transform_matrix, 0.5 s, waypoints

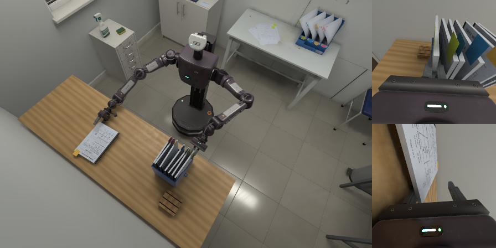R 809 -528 828, 98 -4 -17, 17 -1 99, 73. L 749 296 1032, 92 -14 -38, -14 -99 3, 9. Base. Camera 1116 398 2256, -41 -18 -89, -46 89 3
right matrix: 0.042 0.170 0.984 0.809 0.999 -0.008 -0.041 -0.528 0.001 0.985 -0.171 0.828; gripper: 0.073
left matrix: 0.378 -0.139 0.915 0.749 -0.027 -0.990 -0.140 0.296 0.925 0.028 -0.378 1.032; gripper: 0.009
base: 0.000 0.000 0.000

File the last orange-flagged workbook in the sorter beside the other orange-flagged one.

right matrix: 0.041 0.169 0.985 0.809 0.999 -0.009 -0.040 -0.528 0.003 0.986 -0.170 0.828
left matrix: 0.367 -0.149 0.918 0.747 -0.031 -0.989 -0.148 0.293 0.930 0.026 -0.367 1.030; gripper: 0.000
